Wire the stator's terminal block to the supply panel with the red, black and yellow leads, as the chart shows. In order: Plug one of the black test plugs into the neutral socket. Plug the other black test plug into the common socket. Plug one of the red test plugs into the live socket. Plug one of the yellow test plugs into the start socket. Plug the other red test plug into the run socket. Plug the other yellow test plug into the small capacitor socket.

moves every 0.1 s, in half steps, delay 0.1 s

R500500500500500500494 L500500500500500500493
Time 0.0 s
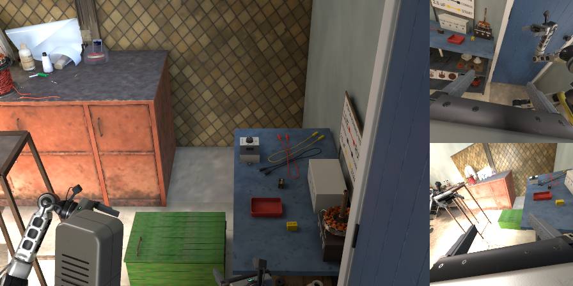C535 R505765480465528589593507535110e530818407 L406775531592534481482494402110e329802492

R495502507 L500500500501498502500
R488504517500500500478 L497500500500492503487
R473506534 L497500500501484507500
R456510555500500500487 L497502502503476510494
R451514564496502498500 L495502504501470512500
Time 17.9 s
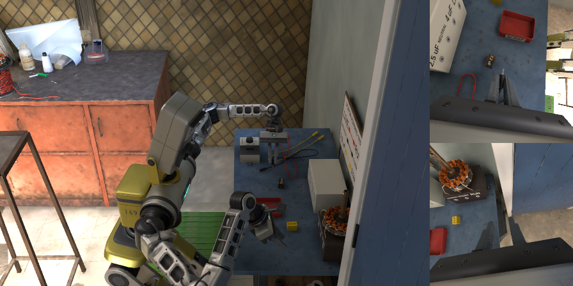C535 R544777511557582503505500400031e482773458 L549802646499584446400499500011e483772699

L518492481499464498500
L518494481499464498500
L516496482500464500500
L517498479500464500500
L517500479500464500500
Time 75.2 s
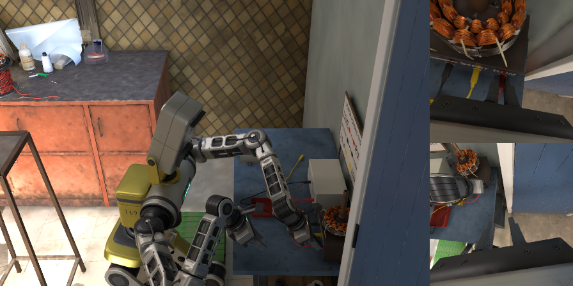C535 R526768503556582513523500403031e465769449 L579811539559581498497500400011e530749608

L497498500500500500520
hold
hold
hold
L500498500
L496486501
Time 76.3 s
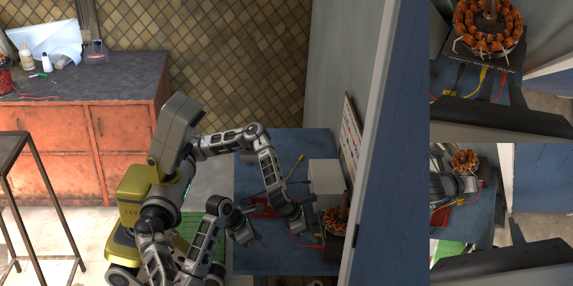C535 R526768503556582513523500403031e465769449 L573798543560580500501499400031e528740615

L487482600501476502500
L492496606501476502500
L493504607501476502500
L492504610500476500500
L492504610500474500500
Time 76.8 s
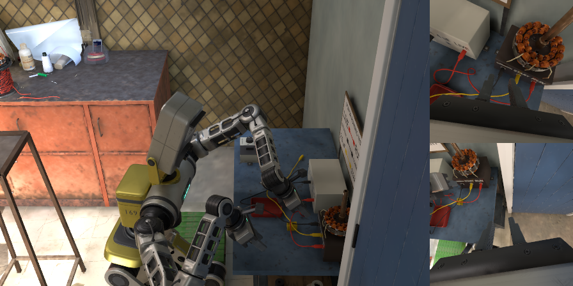C535 R526768503556582513523500403031e465769449 L570795571558581513523499403031e526735635

L493504607501474502500e483494572
L494504606501476502500
L496502608501476502500
L500504607501476502500
L504504606500476500500
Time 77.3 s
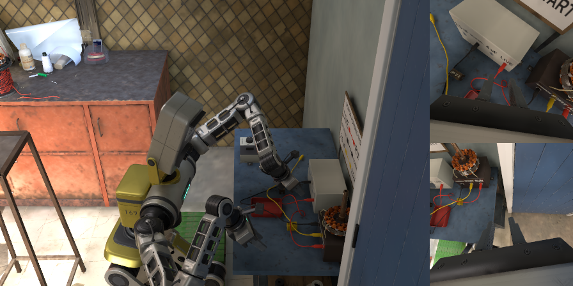C535 R526768503556582513523500403031e465769449 L569795600553581525544499410031e520736656

L510502607500476500500e471512563
L514502606501476502500
L517502603503476500500
L519502602502476499500
L519502602500476500500
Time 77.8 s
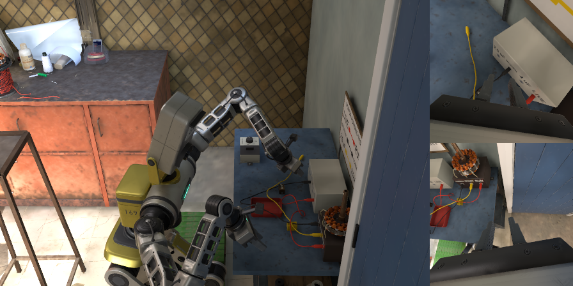C535 R526768503556582513523500403031e465769449 L572796629546581537563500422031e512741672

L517502603500476500500e476536547
L519502605500476500500
L519504602500476500500
L519512599502476499500
L520522596502476499500e487534523
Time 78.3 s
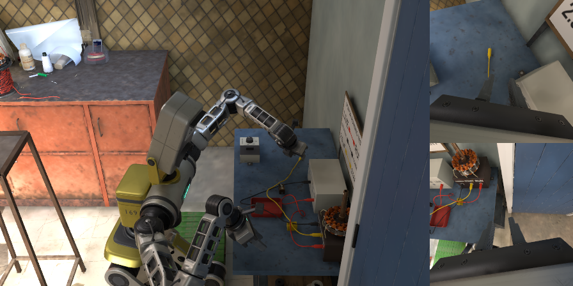C535 R526768503556582513523500403031e465769449 L577797657536581546579499438031e506749683

L519542582500480500500e495536517
L517558563500484500500
L511552537
L508536517502498499500e502522503
L504518505e504518502
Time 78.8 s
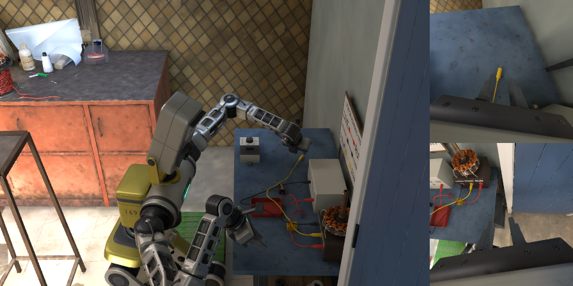C535 R526768503556582513523500403031e465769449 L581809674530581551587500450031e506757686

L501508502
L500502500500500500500
hold
hold
hold
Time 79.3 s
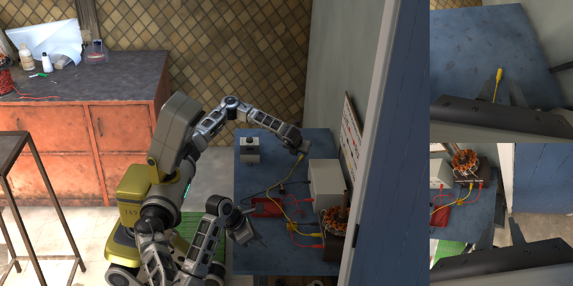C535 R526768503556582513523500403031e465769449 L582811674530581551587500450031e506758686

L501506504
L503514510500502500500
L504524518500504500500
L505528519500504500500
L505528516500504500500
L506524511
